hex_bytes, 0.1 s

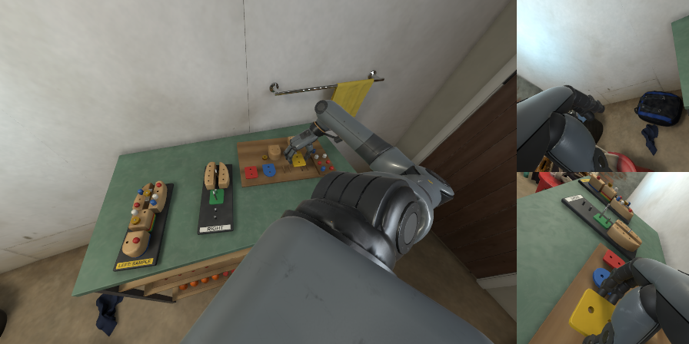R 173 541 529, 1 100 0, -99 1 -16, 51, tips 17 12 123, 27 80 125, 6 80 124, -13 40 60. L -559 273 -204, 0 100 0, 79 0 -61, 96, tips 17 13 122, 29 -106 123, 6 -107 125, -18 -107 121. Base. Head -52 50. Camera 630, 0 77 64, 100 0 0

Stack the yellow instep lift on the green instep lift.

8549427A98067FB80E9E0800800800800800800800800800800800800800800800800800800000800800800800800800800800800800800800800800800800800
